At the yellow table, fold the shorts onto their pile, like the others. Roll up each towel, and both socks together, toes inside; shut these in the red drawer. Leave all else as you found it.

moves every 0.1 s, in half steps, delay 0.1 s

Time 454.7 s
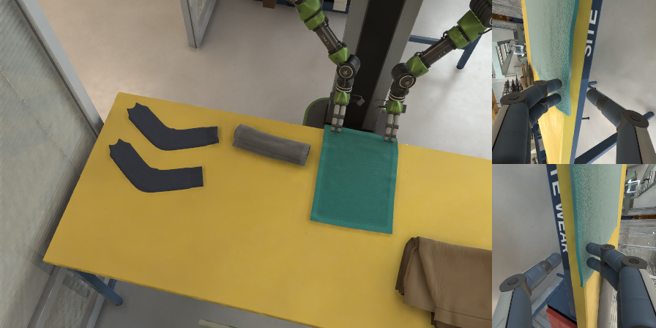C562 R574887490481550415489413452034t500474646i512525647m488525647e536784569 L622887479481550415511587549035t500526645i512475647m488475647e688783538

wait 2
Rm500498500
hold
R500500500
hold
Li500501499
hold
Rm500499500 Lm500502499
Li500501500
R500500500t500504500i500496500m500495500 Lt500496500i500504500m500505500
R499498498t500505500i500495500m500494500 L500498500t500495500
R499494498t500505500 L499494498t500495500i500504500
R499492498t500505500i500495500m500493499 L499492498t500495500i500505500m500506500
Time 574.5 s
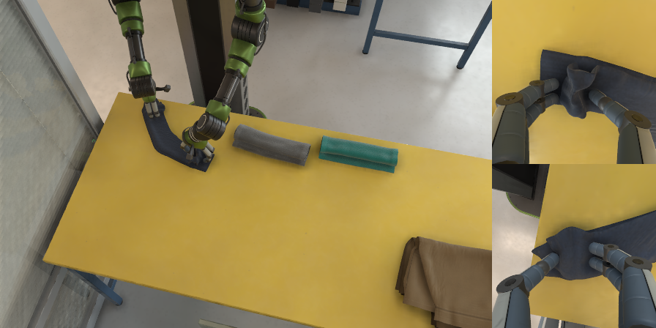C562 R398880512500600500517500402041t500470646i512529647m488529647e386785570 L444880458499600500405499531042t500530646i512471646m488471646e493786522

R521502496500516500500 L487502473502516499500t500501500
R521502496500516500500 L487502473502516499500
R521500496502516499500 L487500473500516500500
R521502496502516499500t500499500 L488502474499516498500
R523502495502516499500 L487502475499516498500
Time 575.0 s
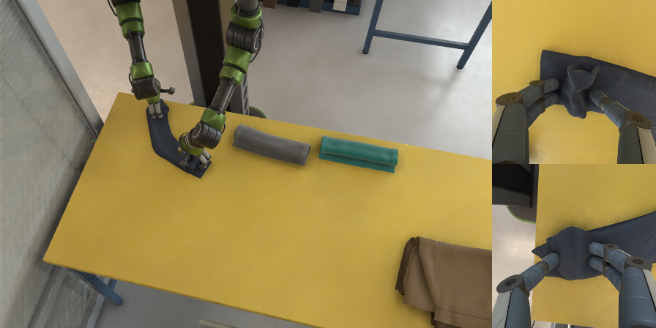C562 R402880511500600500507500400041t500470646i512529647m488529647e385786569 L441880452499600501409499541043t500531646i512471646m488471646e490786515

R521502496500516500500m500501500 L487500475499518498500
R522502498500518500500 L485502476499518498500
R524502497500518500500i500499500 L485500476500516500500t500499500
R524502497500516500500 L486502478500516500500
R523502495502516499500 L487502480500516500500
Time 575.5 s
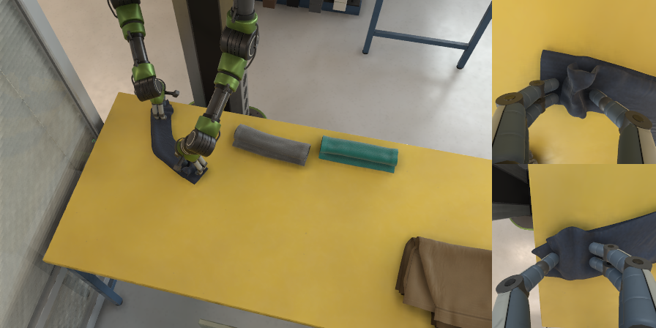C562 R407880510499600500495500400042t500470646i512529647m488529647e385786567 L439880447500600501414499551042t500530645i512471646m488471646e486784507

R523500495502516499500 L485500481499516498500
R525502494502516499500 L487500482499516498500
R526502496500516500500 L485500484499516498500
R526502496500516500500i500500501 L485502484500516500500
R524502497500516500500 L486502485500516500500
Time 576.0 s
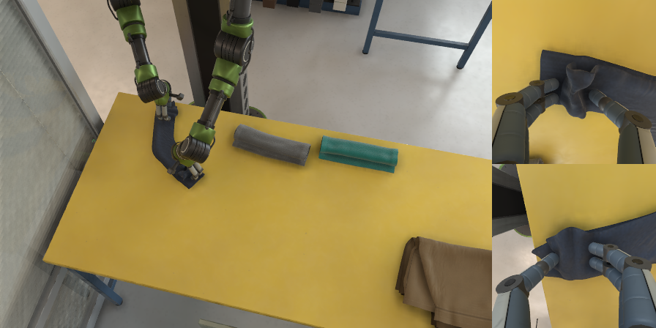C562 R412880508499600500482500402042t500470646i512529647m488529647e386786565 L435880443500600501422500562042t500530645i512471646m488471646e481780498

R522502498501516497500 L486500485498516501500
R519502497501514497500 L488500489497514499500t500501500
R518502498500510500500i500501500 L492502491499510498500
R513502499500508500500 L494500494499508498500
L495500496
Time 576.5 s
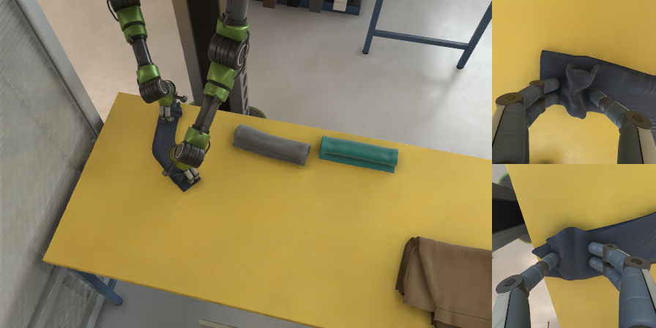C562 R416880508499600500473500404042t500470646i512529647m488529647e386786564 L433880440500600500428500569042t500530645i512471646m488471646e478777492

hold
hold
Lt500500501
hold
hold
hold
hold
hold
hold
hold
Lt500501500
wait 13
Ri500500499
Rm500500501
Rm500499500
Rm500499500 L501498502500500500500t500498500i500502500m500502500
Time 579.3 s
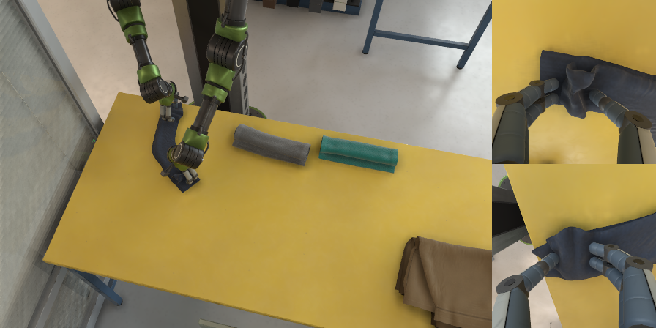C562 R416880508500600500472500404042t500470646i512529646m488529647e386786564 L433880440500600501429500570042t500530646i512471646m488471646e477777491

Ri500500501m500500499 L501496502t500489500i500510500m500511500
Rm500501500 L499492503t500488500i500511500m500512500
R501500502 L498488504t500494500i500505500m500505500
Rt500501500 L496484505t500492497i500506498m500506498
L496484505t500486495i500510497m500510497
L495488508t500484494i500513496m500513496
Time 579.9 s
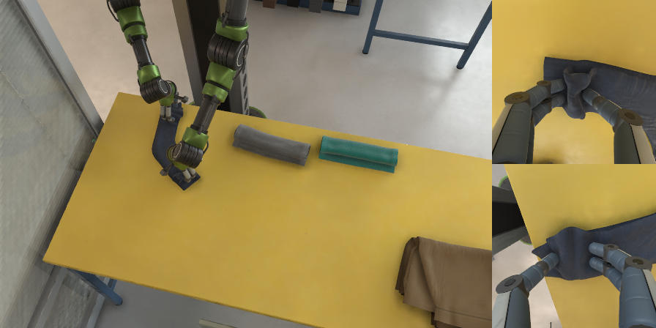C562 R416880508500600500472500404042t500470646i512529647m488529646e386786564 L432879440500600501429500570022t500520645i512480646m488481646e478778493

L494492509t500503502i500498501m500498501
Ri500499500 L494496509t500505503i500497502m500497502
Lt500500501i500500501m500500501
Lt500504502i500499502m500498502
Rm500500501 Li500499501m500498501
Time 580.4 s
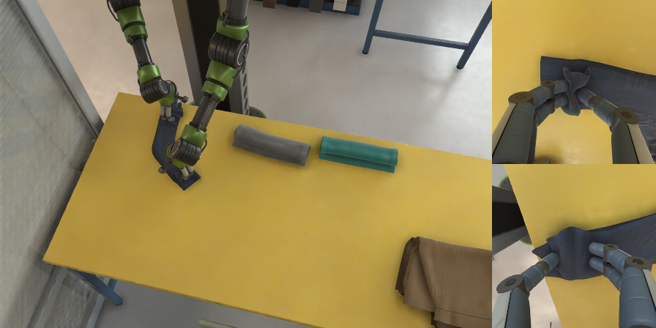C562 R416880508500600500472500404042t500470646i512529647m488529646e386786564 L431877441500600501429500570011t500513644i512485645m488486646e478778495

R501500502
hold
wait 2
L496498505
L492498510
L490498514
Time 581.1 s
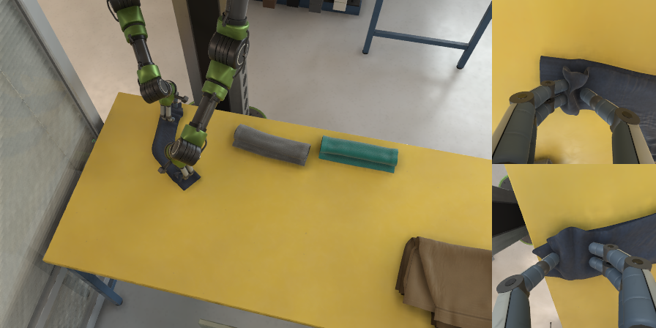C562 R416880508500600500472500404041t500470646i512529647m488529647e385786564 L431877441500600501429500570016t500517646i512484646m488484647e478778495

L491500513
L491500513
Rm500500499 L492500510
L494500509
L496502505
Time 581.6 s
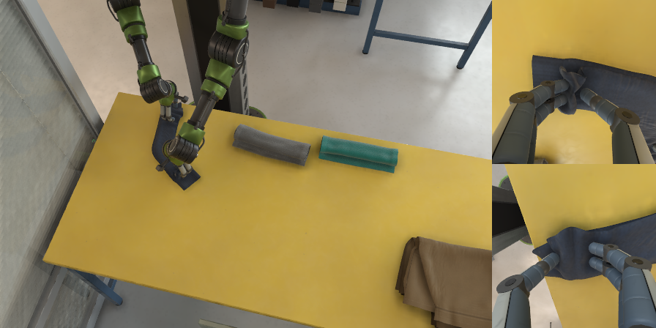C562 R416880508500600500472500404041t500470646i512529647m488529647e385786564 L429877444500600501429500570016t500517646i512484646m488484647e478779496

L498506504
L498510504
hold
Rm500501501
L501500502
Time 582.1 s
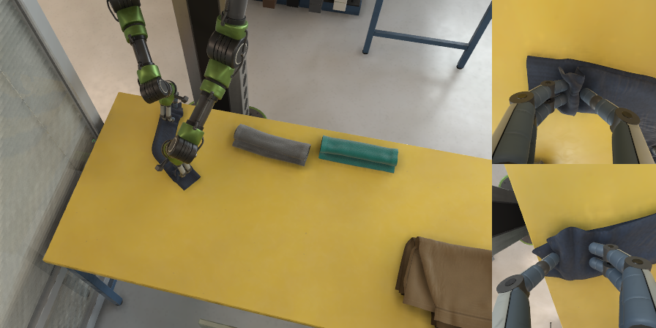C562 R416880508500600500472500404041t500470646i512529647m488529646e386786564 L428879444500600501429500570016t500517646i512484646m488484647e477779496

Ri500500501
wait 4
Ri500500499 L501500502
L501502502
L501504502
L501506502
L501506502
L501506502
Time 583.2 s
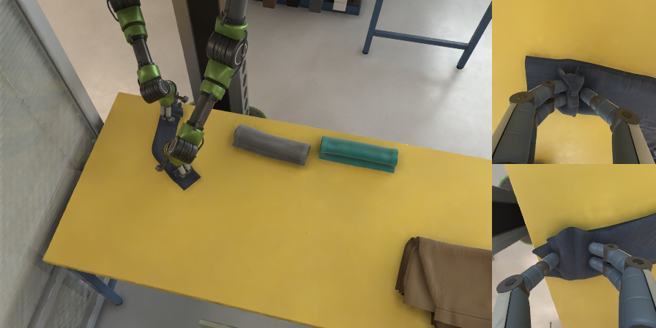C562 R416880508500600500472500404041t500470646i512529646m488529647e386786564 L428880444500600501429500570016t500517646i512485646m488484647e477778495

hold
L501502502i500499501
L501500502
Li500498501
hold
Ri500500501 Lt500500499
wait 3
Lt500510500i500488500m500489500
Rm500500499 Lt500521500i500477500m500478500
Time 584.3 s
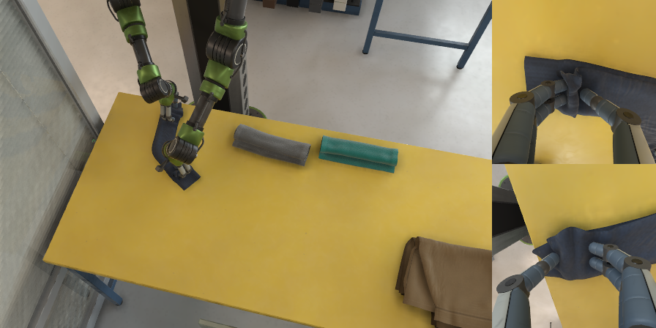C562 R416880508500600500472500404041t500470646i512529647m488529647e386786564 L428880444500600501429500570016t500517645i512485647m488484646e477778495

Lt500529499i500466498m500467498
Lt500523499i500468497m500469497
Lt500510500i500475497m500476497
Ri500500499m500500501 Lt500500501i500494500m500492500
Lt500493501i500508502m500507502
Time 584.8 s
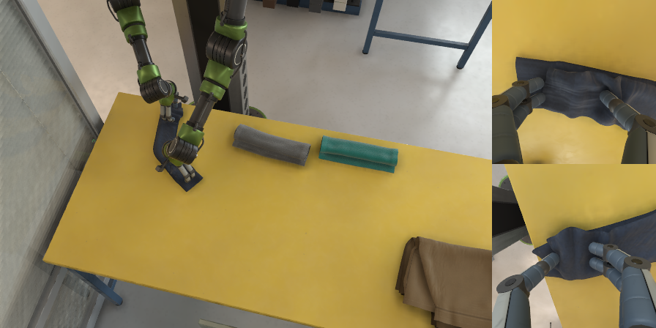C562 R416880508500600500472500404041t500470646i512529647m488529646e386786564 L428880444500600501429500570081t500546644i512448644m488449644e477778495

L503500498t500487500i500517502m500517502
L505500497t500499500i500505501m500506501
L508502495t500498500i500502501m500502501
L508502495t500492499i500506500m500505500
Ri500500501 L508502495t500488499i500509500m500509500
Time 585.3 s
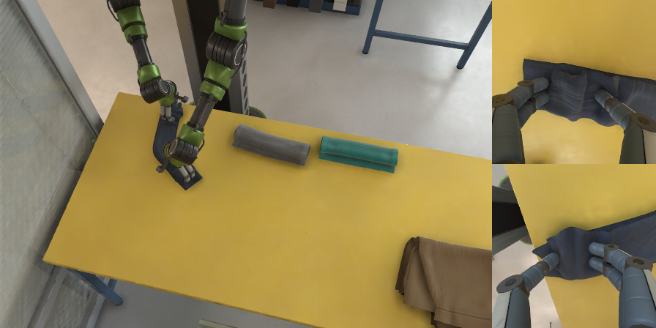C562 R416880508500600500472500404041t500470646i512529646m488529647e386786564 L429881444500600501429500570066t500539645i512456646m488456646e477778494

L508502495t500492499i500506500m500506500
L508502495t500495500i500504500m500504500
L508502495i500503500m500503500
L508502495
L508500495
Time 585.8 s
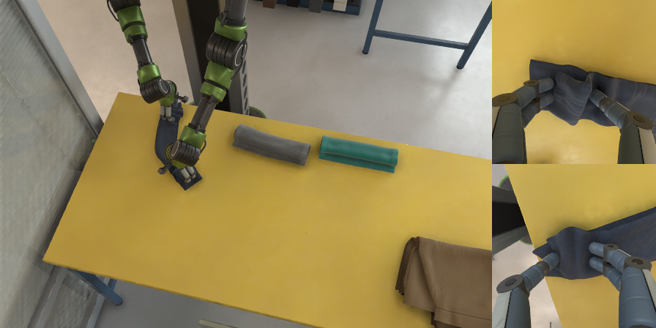C562 R416880508500600500472500404042t500470646i512529647m488529647e386786564 L430881442500600501429500570048t500530645i512464646m488464646e477777493

L508500495t500500501i500499500
L508502495i500499500
L508502495
L508502495
Rt500499500 L509500492
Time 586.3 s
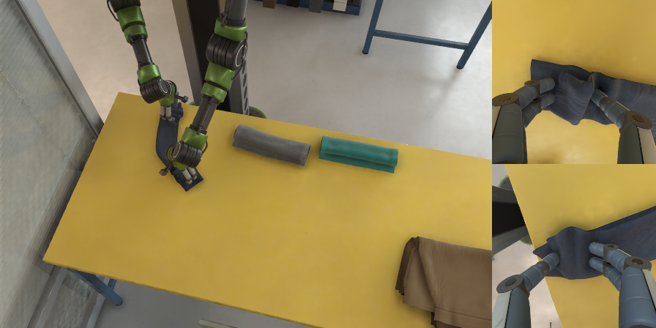C562 R416880508500600500472500404042t500470646i512529647m488529647e386786564 L431881441500600501429499570049t500531646i512465646m488466646e477777492

hold
Ri500499500 L505502497
Ri500499499
hold
hold
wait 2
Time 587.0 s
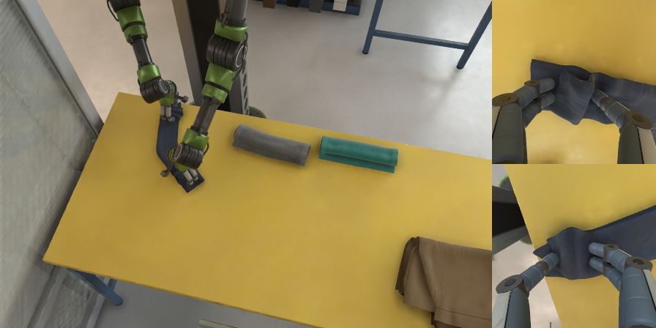C562 R416880508500600500472500404042t500470646i512529646m488529647e386786564 L432881440500600501429499570049t500532646i512465646m488466646e477776491

hold
Rt500503500i500498501m500496500 L503500501
Rt500504499i500498500m500497499 L503496501i500501500
Rt500510498i500493499m500492498 L504492500t500500499m500501500
Rt500515495i500488497m500487497 L504490500t500502499i500502500m500502500
Rt500515495i500487497m500487497 L505490497
Rt500510497m500490498 L507494496t500502500i500502500
Rt500502501i500496500m500496500 L514496489
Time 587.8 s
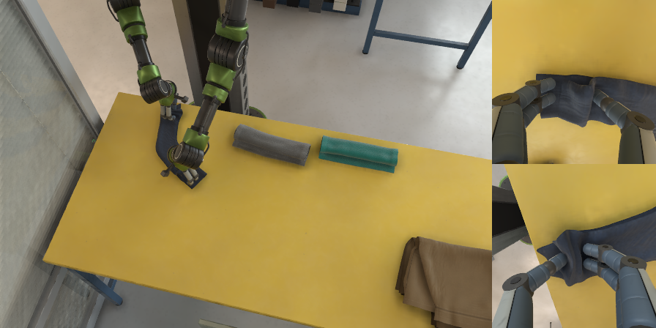C562 R416880508500600500472500404017t500484641i512519644m488518644e386786564 L433879439500600501429500570049t500533645i512466646m488467646e478777492

Rt500498502i500500501m500500501 L520498483
Rt500497503i500501502m500501502 L526498474
Rt500497502i500502501m500502501 L530498472
Rt500497502i500502501m500501501 L530498472
Ri500501501 L529500475
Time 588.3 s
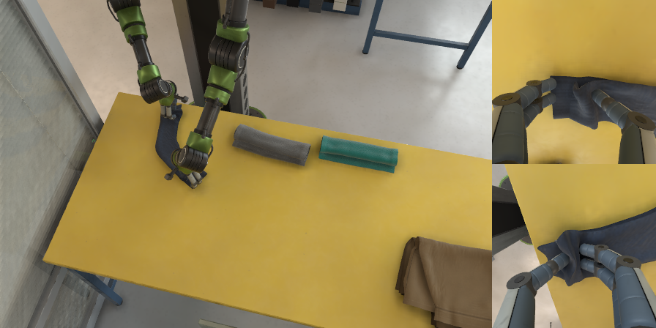C562 R416880508500600500472500404014t500485643i512516645m488515645e386786564 L437879435500600501429500570050t500534645i512467646m488467646e479776489

Ri500501501m500501501 L524498475
L523498476
L521496477
L520496480
L522494486
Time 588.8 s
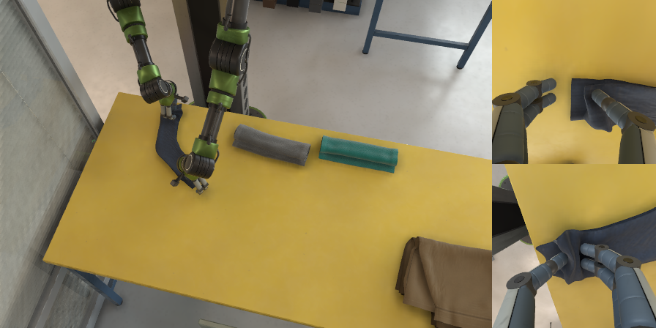C562 R416880508500600500472500404017t500483645i512517646m488517646e386786564 L442879430500600501429500570050t500534645i512467646m488467646e479773483

R501498502t500499500 L524492489
R501494502t500499501 L525488494497500499500t500499500
R499490503 L528484499496502500500
R499486503 L527478502494502502500
R499484503 L529472505494504502500
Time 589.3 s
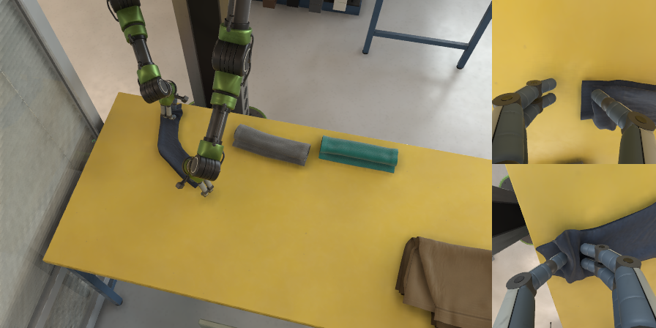C562 R416880508500600500472500404018t500482645i512517646m488517646e385786564 L447877427500600500429500570050t500534645i512467646m488467646e482774484

R501482502t500496500i500504500m500504500 L529468505491504501500
R501484502t500492500i500507500m500508500 L529466505491504501500
R501486502 L525470506
L517480504496502500500
hold
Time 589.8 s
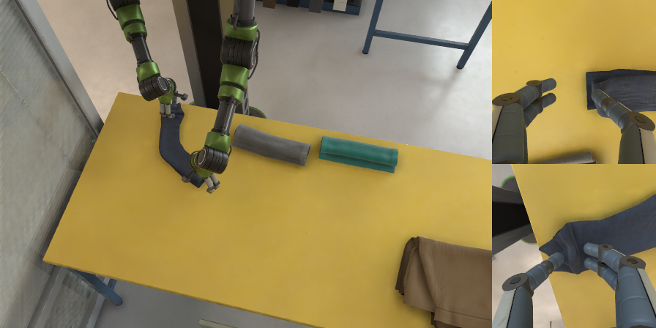C562 R416876508500600500472500404031t500475646i512523646m488523646e385786566 L454871428499600494431504572049t500533645i512467646m488467646e487780495

hold
hold
hold
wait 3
R499496503 L505492504498500501500
R500490504498500501500 L511486507497502499500
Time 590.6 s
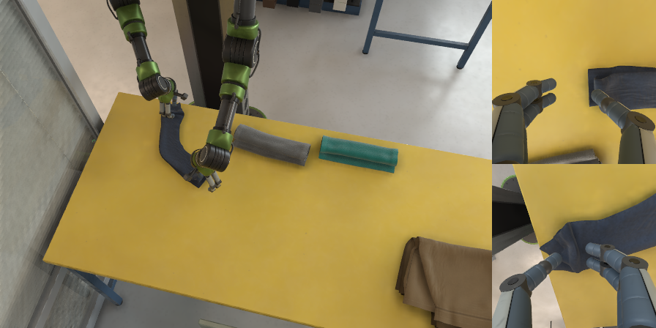C562 R416876508500600500472500404033t500474646i512524646m488525646e385786566 L454870428499600493431504572049t500533645i512467646m488467646e487780496

R502486506496498500500 L519476512496504500500
R503482508 L523470514494504502500
R502486511494496502500 L527466516492504503500
R503490512494496502500 L528464515491504501500
R503496512492496503500 L531462516491504501500
